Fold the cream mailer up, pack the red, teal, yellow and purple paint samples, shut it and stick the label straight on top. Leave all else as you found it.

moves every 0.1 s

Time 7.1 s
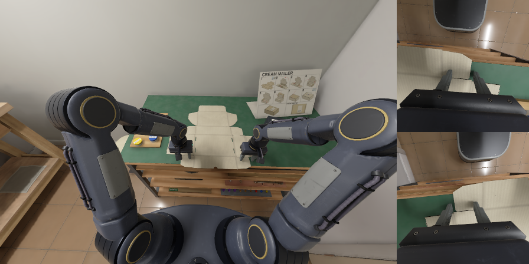C550 R565658334496600502400496504050e578541282 L482658337505600500400505504050e445542296

R484489530504500498540 L499489539500501498500
R476495536504500498540 L499495549499502498500
R473499538504500498535 L500498554
R474503535504500499500 L500500556500502499500
R479506530504500499500 L500500557501502498500
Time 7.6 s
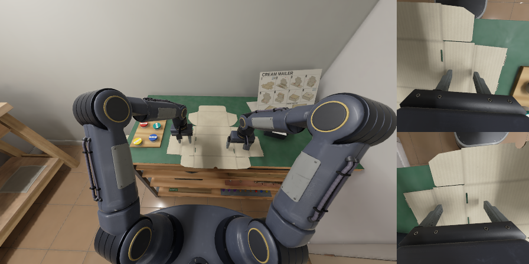C550 R554656352499600509400499504100e571544292 L482655363508600498401508507050e446551308

R487510520 L500500555500501498500
R493514511 L500501552500501498500
R498513504 L501506540
R500510501 L502510526501501499500
R500506499 L504512512
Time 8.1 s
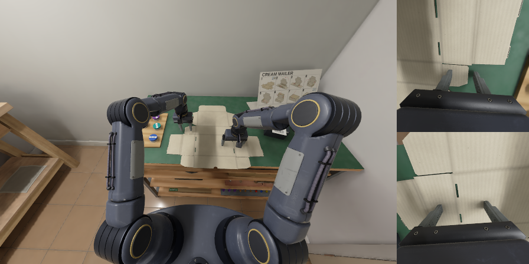C550 R550661358500599511400500504100e568548298 L482658386511599497401511509050e449567321

L505512504
L508508500
L509502499501500500500
L508498499504500500500
L505495499508499499500
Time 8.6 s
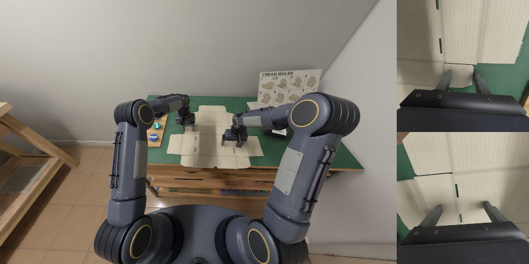C550 R550661359500599511400500504100e568548299 L485661387510599500401510509051e452568322

L504490499513498498500
L505485499516497496500
R500506498 L508479499511492494500
L511475500504488491500
L516475499498492489500
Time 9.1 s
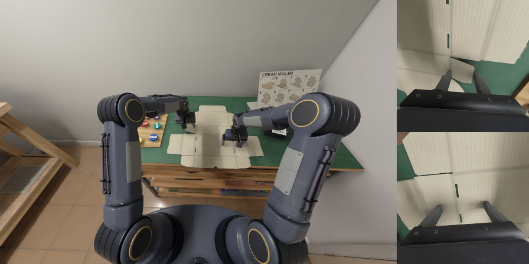C550 R551661359500599511400500504100e568548299 L487653388516597520401516500052e449557314

L521478498496498488500
R499506499500499500500 L525489497496504494500
L528499496496506500500
L528505497498505502500
L525505498
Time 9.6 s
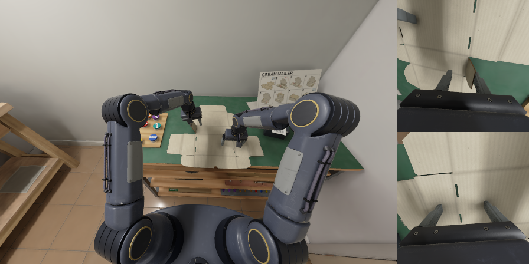C550 R550661359500599511400500504100e568548299 L499648387523596513403523503051e452560316

L525505499500500499500
L526507499500500498500
L524513498500500496500
L518517499500500495500
L511517499
